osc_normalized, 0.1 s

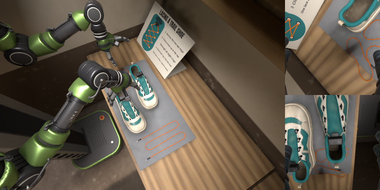R 402 -101 231, 0 0 -100, -100 -3 0, 126, tips 0 -75 146, 12 74 147, -12 74 147. L 492 149 229, 51 0 -86, -75 -50 -44, 126, tips 0 75 145, 12 -74 147, -12 -74 147. Base. Camera 356 -367 800, 19 36 -91, 88 -47 0

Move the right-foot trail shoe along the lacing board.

[0.004, -0.003, -0.015, 0.000, 0.000, 0.000, -1.00, 0.000, 0.000, 0.000, 0.000, 0.000, 0.000, 0.000, 0.000, 0.000, 0.004, -0.002, -0.015, 0.000, 0.000, 0.000, -1.00, 0.000, 0.000, 0.000, 0.000, 0.000, 0.000, 0.000, 0.000, 0.000, 0.000, 0.000, 0.000]
